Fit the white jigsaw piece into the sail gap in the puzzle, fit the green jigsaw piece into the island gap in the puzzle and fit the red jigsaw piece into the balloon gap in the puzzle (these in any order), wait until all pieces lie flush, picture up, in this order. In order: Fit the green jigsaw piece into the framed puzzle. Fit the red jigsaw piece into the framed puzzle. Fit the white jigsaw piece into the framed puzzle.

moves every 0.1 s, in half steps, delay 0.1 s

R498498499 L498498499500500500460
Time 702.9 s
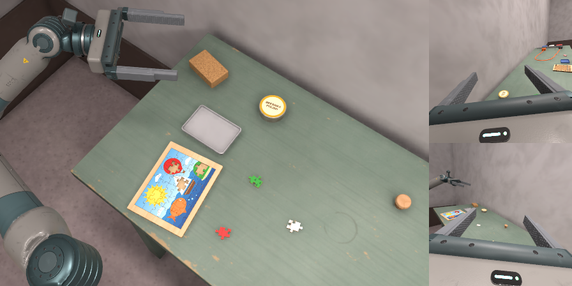C563 R578672226494507600600496506128e534732134 L475683397600507494494504400128e346726368

L503512495500500500460
L508536490502500500460
L518572481504500501460
L529604473509500504473
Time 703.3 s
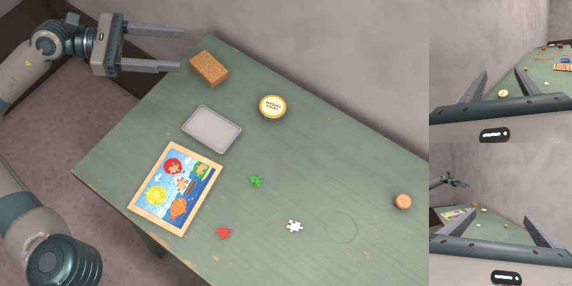C563 R578672226494507600600496506128e534732134 L476686397600507494494504400058e346726367

L541628464512500509500
L549636456515500513500
L558636448521500520500e496480501
L562632440525502527500
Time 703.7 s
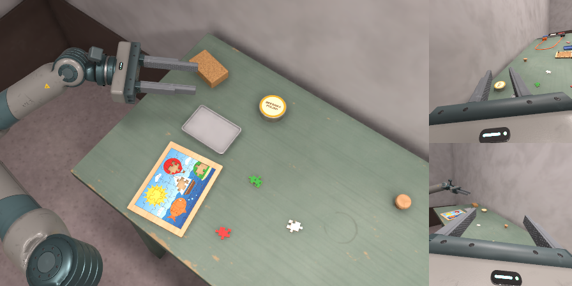C563 R578672227494507600600496506128e534732134 L484710391599514495493512401046e344731364

L567620433529502536500e518396535
R499498496 L567606427531504544500e546380555
L568590423533506552500e577378575
L568578421536508559500e616406594
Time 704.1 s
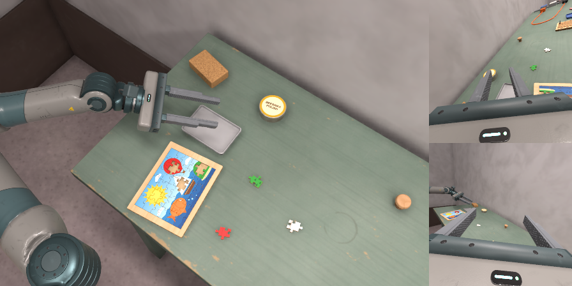C563 R578672226494507600600496506128e534732134 L494727381594533497488525404046e346719369

L565562425538508565500e654430608
L558548431536506566500
L549534437533506564500
L539524440529506561500
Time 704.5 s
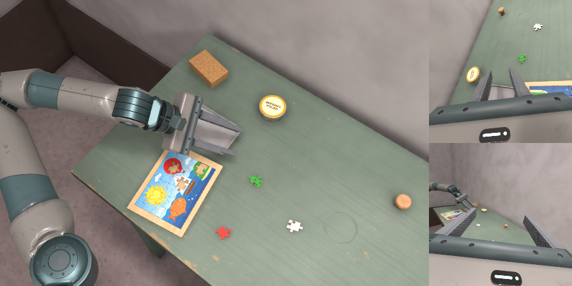C563 R578672226494507600600496506128e534732134 L505738369576565502472536411046e367705385

L532518441526508560500
L523514441522508559500
L515512441522510559500
L507510443519510557500
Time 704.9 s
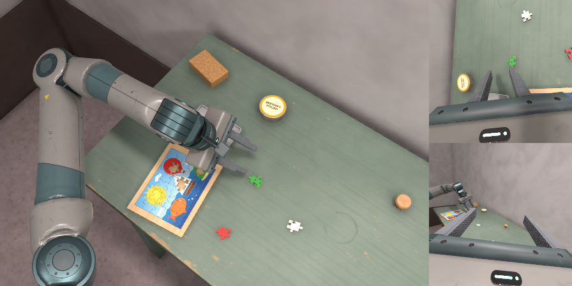C563 R578672226494507600600496506128e534732134 L511742358548587511454535418046e414709399

L501506451518508549500
L495502462513506538500
L493500477
L493500489505502511500
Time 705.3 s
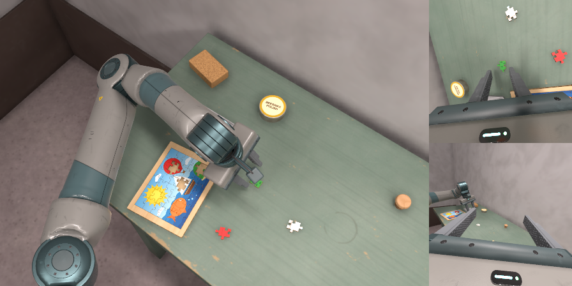C563 R578672226494507600600496506128e534732134 L511743352527595516444529423046e441714398

R496498499
hold
hold
hold
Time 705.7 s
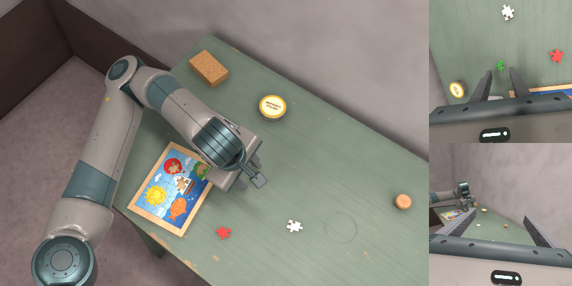C563 R578672226494507600600496506128e534732134 L511743351525595517443529423046e443714397

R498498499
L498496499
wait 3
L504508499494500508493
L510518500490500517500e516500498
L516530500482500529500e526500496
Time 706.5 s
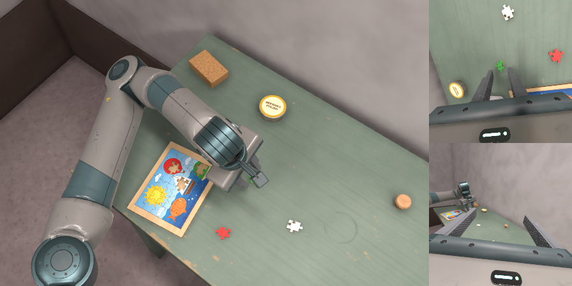C563 R578672226494507600600496506128e534732134 L512744351522596514442525422039e444714397

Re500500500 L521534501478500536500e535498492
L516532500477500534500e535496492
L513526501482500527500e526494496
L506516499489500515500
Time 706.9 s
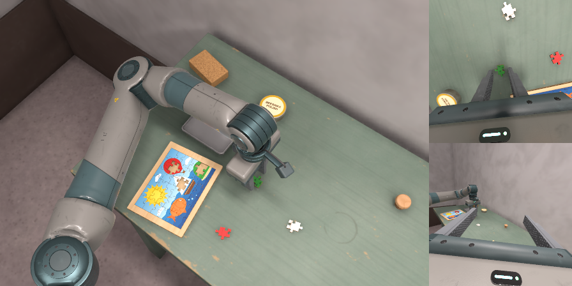C563 R578672226494507600600496506128e534732134 L515749352505600503439506421039e448714396

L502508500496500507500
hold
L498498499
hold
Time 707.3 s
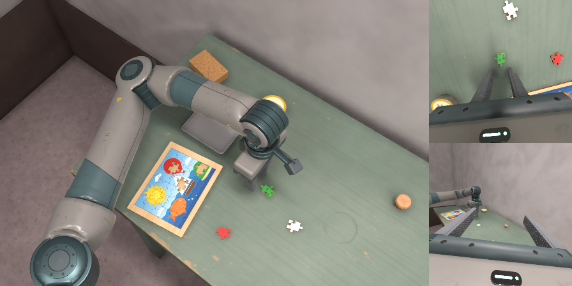C563 R578672226494507600600496506128e534732133 L515751352500600500439500421039e449713396

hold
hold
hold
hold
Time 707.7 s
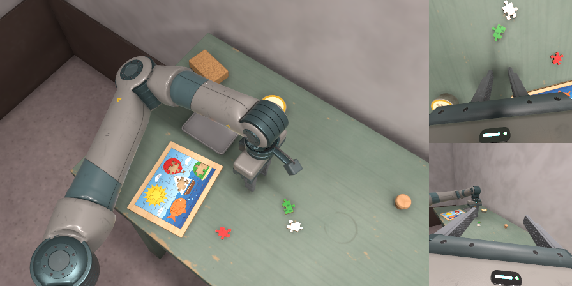C563 R578672226494507600600496506128e534732133 L515751352500600500439500421039e449713396

hold
L513496487500508500500
Re501502504 L529494473500518500500e540492489
L545492457500532500500e559480480
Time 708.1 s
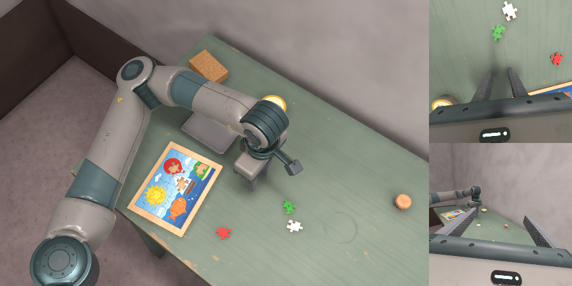C563 R578672226494507600600496506128e534732133 L516751351500600500437500422039e450713396

Re501502504 L553488447500542500500e568468476
L557486444500550500500e573464471
L557486444500554498500e569464470
L555492446500556498500e568474468
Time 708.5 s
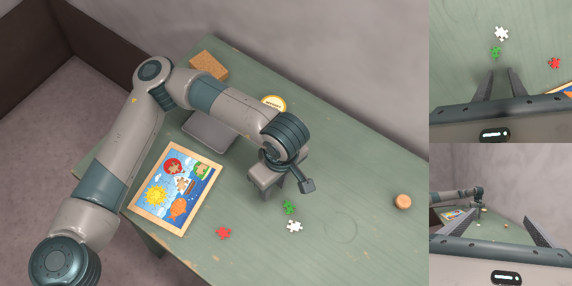C563 R578672226494507600600496506128e534732134 L526749342499600500419499442039e462708391

L548498452500556498500e563488469
L538506462500550498500e548500477
L525512476500540498500e529502485
L511512487500524500500e517506492
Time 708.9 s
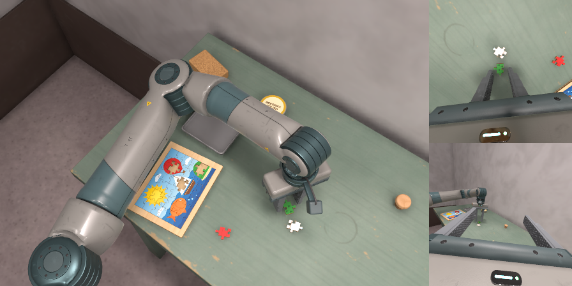C563 R578672226494507600600496506128e534732134 L533750335500600500405500468039e470706388

hold
hold
hold
hold
L500500498500500498497
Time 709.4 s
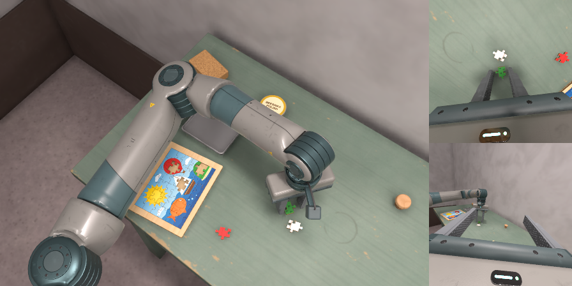C563 R578672226494507600600496506128e534732134 L534751335500600500404500473039e471706387

L500502498
L498506499
L498508500
L498510500
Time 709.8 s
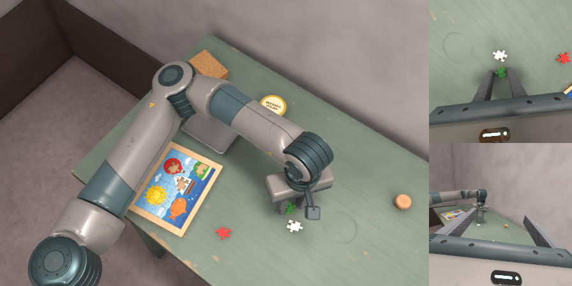C563 R578672226494507600600496506128e534732134 L534752335500600499404500473036e471707387

L498508500
L498508499
L498498499
hold
hold
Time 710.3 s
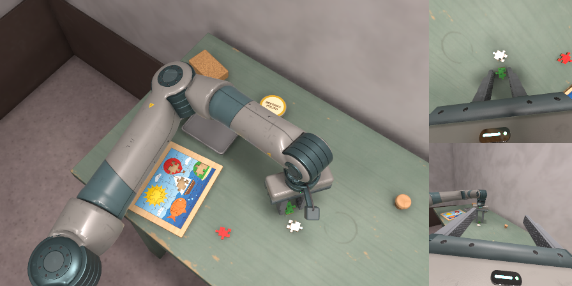C563 R578672226494507600600496506128e534732134 L534752335500600500404500473036e471707387

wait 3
L500496498
hold
hold
L498496500
hold
hold
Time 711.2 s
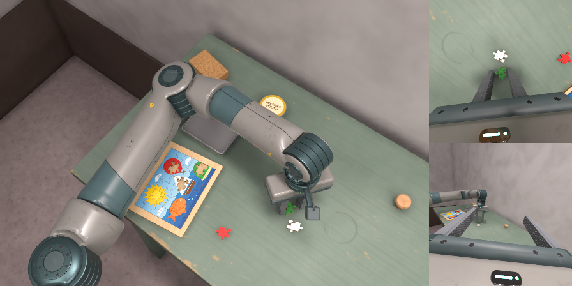C563 R578672226494507600600496506128e534732134 L534752335500600499404500473036e471707387

hold
L500498498502500500497
hold
L498498499500500500497
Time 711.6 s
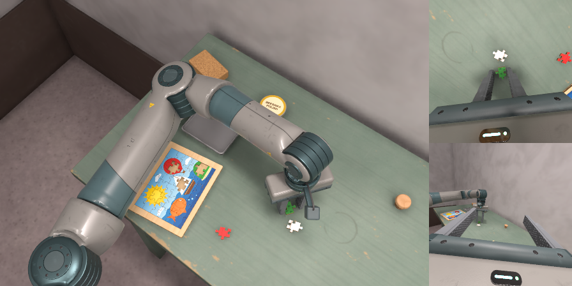C563 R578672226494507600600496506128e534732134 L534752335500600500404500473033e471707387

L498498499500500500497
L498498499500500500497
L498498499500500500497
L498498499500500500497
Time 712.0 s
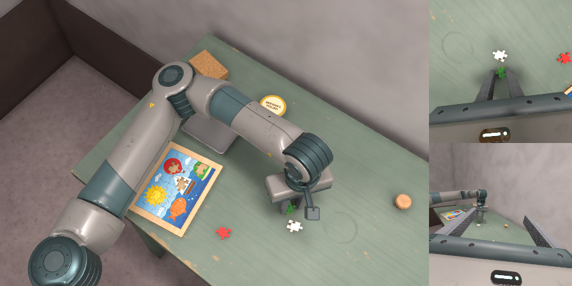C563 R578672226494507600600496506128e534732134 L534752335500600500404500473028e471707387

L498498499500500500497
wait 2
L490484502503490493500
L481472508505478486500
L465464516507456476500
L450466522507440468500
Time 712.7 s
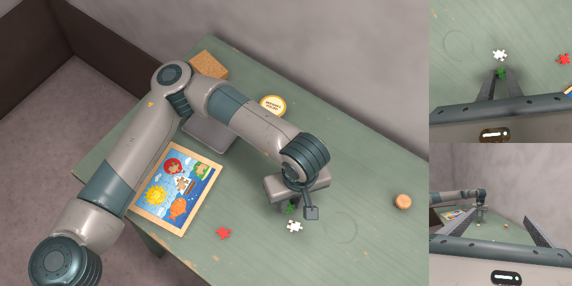C563 R578672226494507600600496506128e534732134 L533750335503600501405503468028e469706388

L439472529504426466500
L433476530501418469500
L432482532494414475500
L429486531490412482500
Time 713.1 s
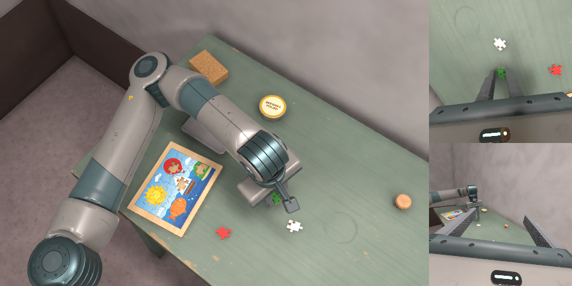C563 R578672226494507600600496506128e534732134 L524746339519598509426520436028e457705393

L428490533485412489500
L428492533482412494500
L428494533481412498500
L427494531480412503500
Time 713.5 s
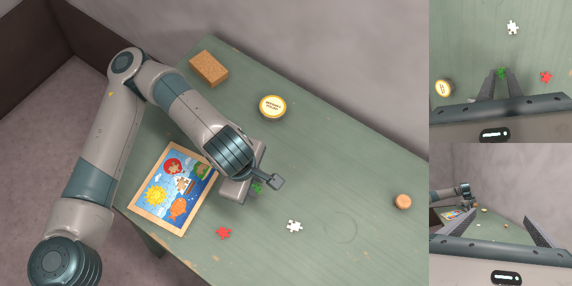C563 R578672226494507600600496506128e534732134 L513744345523597512467520408028e445706397

L427496531481412505500
L430498533479412507500
L430500533479412509500
L429502531480412511500
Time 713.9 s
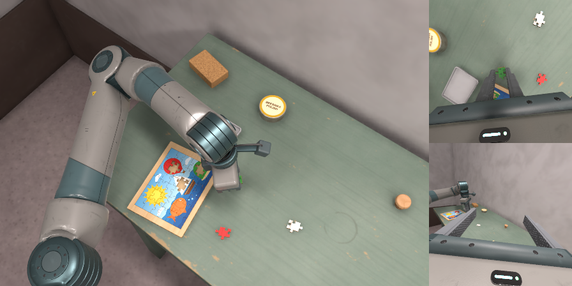C563 R578672226494507600600496506128e534732134 L500744351514598510522507403028e431707399

L429506531482412512500
L431508530484414512500
L437510529486420509500
L442512526490430509500
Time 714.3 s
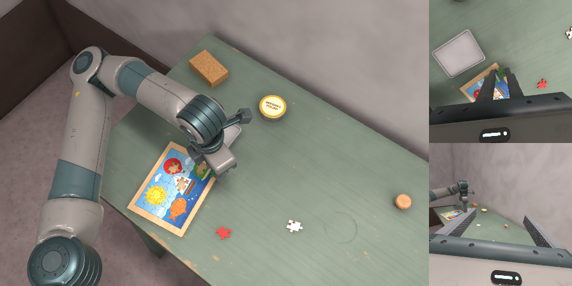C563 R578672226494507600600496506128e534732134 L490745355506600505561500421028e423708400

L453516519494444508500
L466518512495460505500
L481514506497476503500
hold
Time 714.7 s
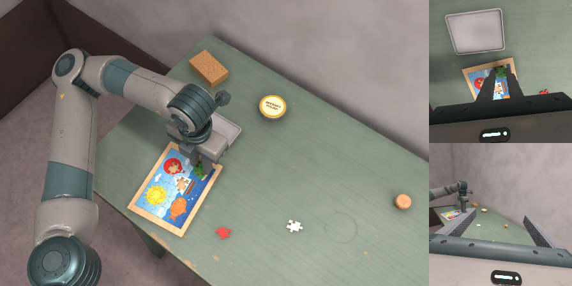C563 R578672226494507600600496506128e534732134 L482748359500600500586500448028e412710399

hold
L498498499
hold
hold
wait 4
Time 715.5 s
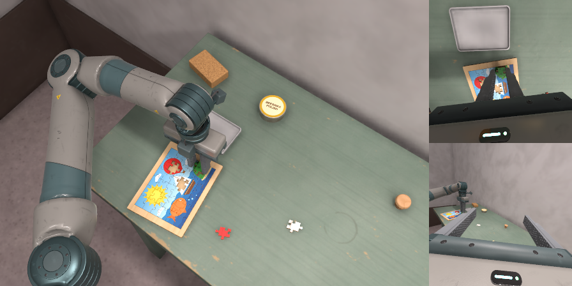C563 R578672226494507600600496506128e534732134 L481748360500600499587500451028e411710399

L501500498
L501504498502498500500
L501506498
L499506496
L499504496
L500504498
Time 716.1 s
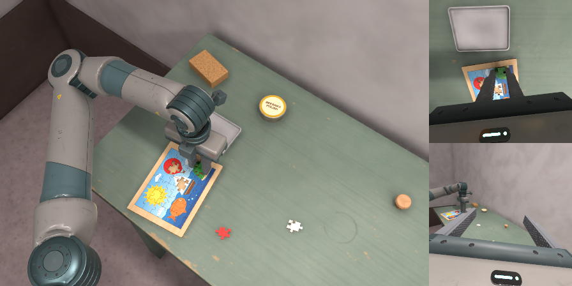C563 R578672226494507600600496506128e534732134 L481750359500600500588500452028e412710399

L500504498
L500504498
hold
hold
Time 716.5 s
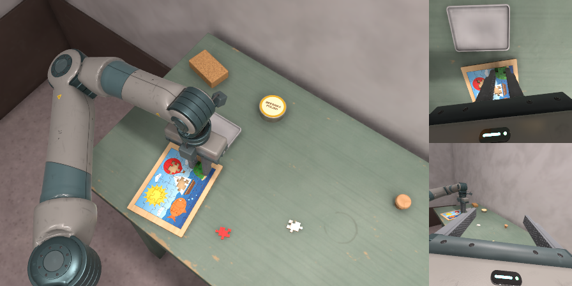C563 R578672226494507600600496506128e534732134 L481750359500600500588500452028e411710399

hold
L500500498500500500504
hold
hold
L498498499
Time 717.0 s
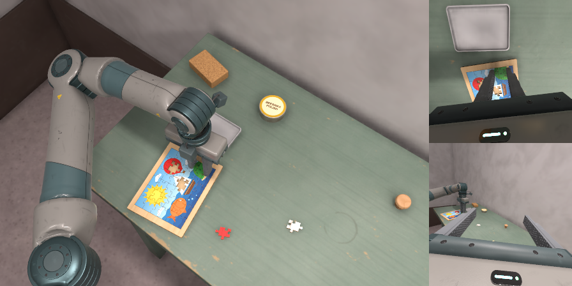C563 R578672226494507600600496506128e534732134 L482751359500600500588500452032e412710399

L498494499
L498488499
L498486499
hold
hold
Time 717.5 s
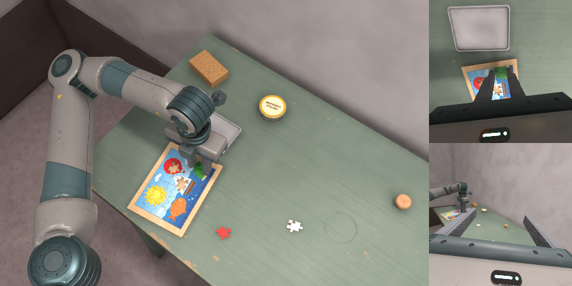C563 R578672226494507600600496506128e534732134 L481749359500600500588500452032e412710399

L500496498
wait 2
L498500499500500500475
L498504499
L498508499
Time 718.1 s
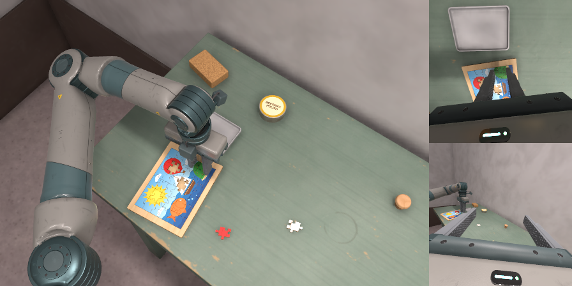C563 R578672226494507600600496506128e534732134 L482749359500600500588500452017e412710399

L498510499
L500510498
L500510498
L498498499
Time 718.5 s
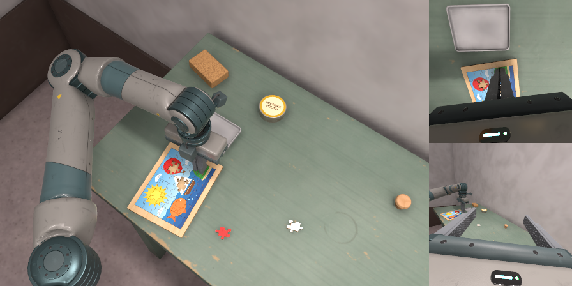C563 R578672226494507600600496506128e534732134 L481751359500600500588500452003e411710399

hold
hold
hold
L500498498
